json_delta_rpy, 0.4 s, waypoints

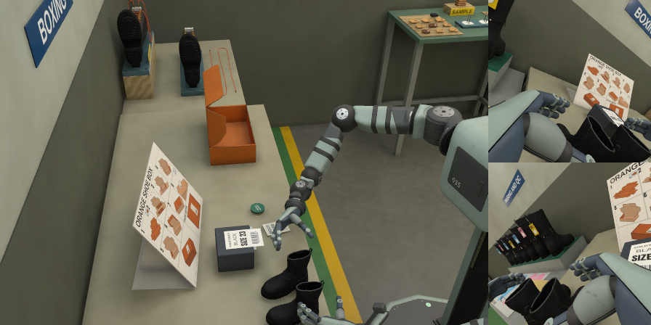R 586 -100 911, -3 98 -17, 100 3 0, 81, tips 13 -10 103, 17 89 104, 3 90 105, -11 90 102. L 608 124 910, -8 -98 -18, -100 8 1, 81, tips 13 11 103, 18 -89 104, 4 -90 105, -10 -90 102. Base. Camera 995 796 1890, -23 -78 -58, -96 29 -1

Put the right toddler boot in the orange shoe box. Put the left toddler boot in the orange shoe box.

{"right": {"position": {"x": 3.9, "y": 0.5, "z": -21.9}, "rotation": {"roll": -0.2, "pitch": 0.0, "yaw": -0.2}, "index": {"index_x": 0.0, "index_y": 0.1, "index_z": 0.5}, "middle": {"middle_x": -0.4, "middle_y": 0.0, "middle_z": -0.1}, "ring": {"ring_x": 0.1, "ring_y": -0.5, "ring_z": 0.3}}, "left": {"position": {"x": 3.4, "y": -1.8, "z": -22.6}, "rotation": {"roll": 0.2, "pitch": -0.4, "yaw": 0.5}, "thumb": {"thumb_x": 0.1, "thumb_y": -0.1, "thumb_z": 0.0}, "index": {"index_x": 0.1, "index_y": 0.0, "index_z": 0.0}, "middle": {"middle_x": 0.1, "middle_y": -0.5, "middle_z": -0.5}, "ring": {"ring_x": 0.1, "ring_y": -0.2, "ring_z": -0.1}}, "base": {"forward": 0.0, "left": -0.2, "turn_left": 0.0}}
